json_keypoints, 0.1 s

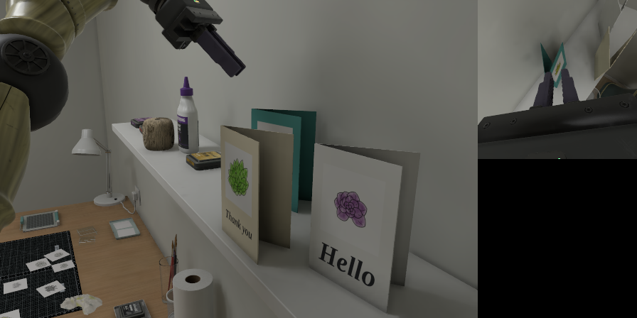R 484 360 1566, 51 -48 -71, -68 -73 0, 15. Camera 217 -221 1604, 41 87 -27, 90 -43 0
{"arm": {"points": [422.6, 416.9, 1652.0, 495.9, 372.3, 1566.3, 472.1, 346.9, 1566.2]}}

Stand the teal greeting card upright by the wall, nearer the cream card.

{"arm": {"points": [402.3, 420.2, 1662.9, 475.4, 375.4, 1577.2, 451.4, 350.0, 1577.1]}}
